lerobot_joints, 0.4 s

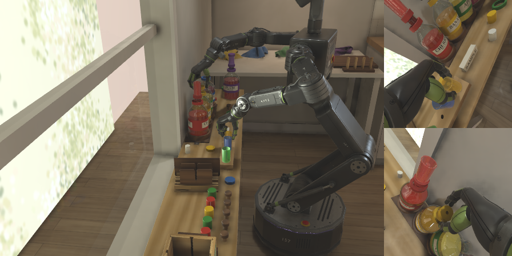R joints 92 -16 -88 57 -108 60 -146, 502 255 224, -1 1 -100, 71 71 0, 50, tips 15 13 124, 24 78 125, 6 79 126, -10 42 58, -22 41 52. L joints 91 117 -119 127 74 -31 -3, 276 425 74, 0 -1 -100, -97 25 -1, 37, tips 15 -20 124, 23 -72 126, 6 -72 125, -10 -41 66, -22 -39 60. Torso joints 384. Base. Camera -291 1777 825, 44 -79 -44, -88 -47 -4
{"right_j1.pos": 91.8, "right_j2.pos": -16.4, "right_j3.pos": -87.6, "right_j4.pos": 57.2, "right_j5.pos": -108.3, "right_j6.pos": 59.9, "right_j7.pos": -146.1, "right_grip.pos": 53, "right_thumb_x.pos": 15.0, "right_thumb_y.pos": 13.0, "right_thumb_z.pos": 124.5, "right_index_x.pos": 23.8, "right_index_y.pos": 77.8, "right_index_z.pos": 125.4, "right_middle_x.pos": 6.2, "right_middle_y.pos": 79.1, "right_middle_z.pos": 125.6, "right_ring_x.pos": -9.9, "right_ring_y.pos": 41.6, "right_ring_z.pos": 58.2, "right_little_x.pos": -21.9, "right_little_y.pos": 41.3, "right_little_z.pos": 52.4, "left_j1.pos": 91.4, "left_j2.pos": 117.4, "left_j3.pos": -119.2, "left_j4.pos": 127.1, "left_j5.pos": 73.6, "left_j6.pos": -31.1, "left_j7.pos": -2.6, "left_grip.pos": 39, "left_thumb_x.pos": 15.3, "left_thumb_y.pos": -20.0, "left_thumb_z.pos": 124.4, "left_index_x.pos": 23.3, "left_index_y.pos": -71.7, "left_index_z.pos": 125.6, "left_middle_x.pos": 6.4, "left_middle_y.pos": -72.4, "left_middle_z.pos": 124.9, "left_ring_x.pos": -9.9, "left_ring_y.pos": -40.7, "left_ring_z.pos": 65.6, "left_little_x.pos": -21.6, "left_little_y.pos": -39.2, "left_little_z.pos": 59.5, "t1.pos": 383.6, "forward.pos": 0.0, "left.pos": 0.0, "turn_left.pos": 0.0}

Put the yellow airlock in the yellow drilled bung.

{"right_j1.pos": 98.1, "right_j2.pos": -13.1, "right_j3.pos": -89.1, "right_j4.pos": 67.2, "right_j5.pos": -105.1, "right_j6.pos": 62.1, "right_j7.pos": -138.7, "right_grip.pos": 56, "right_thumb_x.pos": 15.0, "right_thumb_y.pos": 12.8, "right_thumb_z.pos": 124.5, "right_index_x.pos": 23.7, "right_index_y.pos": 80.3, "right_index_z.pos": 125.3, "right_middle_x.pos": 6.1, "right_middle_y.pos": 81.4, "right_middle_z.pos": 125.5, "right_ring_x.pos": -9.9, "right_ring_y.pos": 40.4, "right_ring_z.pos": 63.9, "right_little_x.pos": -21.4, "right_little_y.pos": 39.7, "right_little_z.pos": 56.2, "left_j1.pos": 91.5, "left_j2.pos": 117.2, "left_j3.pos": -119.7, "left_j4.pos": 127.0, "left_j5.pos": 73.1, "left_j6.pos": -30.7, "left_j7.pos": -2.3, "left_grip.pos": 32, "left_thumb_x.pos": 15.3, "left_thumb_y.pos": -20.5, "left_thumb_z.pos": 124.5, "left_index_x.pos": 23.4, "left_index_y.pos": -68.0, "left_index_z.pos": 125.7, "left_middle_x.pos": 6.4, "left_middle_y.pos": -65.7, "left_middle_z.pos": 125.4, "left_ring_x.pos": -9.9, "left_ring_y.pos": -40.7, "left_ring_z.pos": 65.7, "left_little_x.pos": -21.3, "left_little_y.pos": -38.9, "left_little_z.pos": 59.2, "t1.pos": 385.9, "forward.pos": -0.1, "left.pos": 0.1, "turn_left.pos": 0.0}
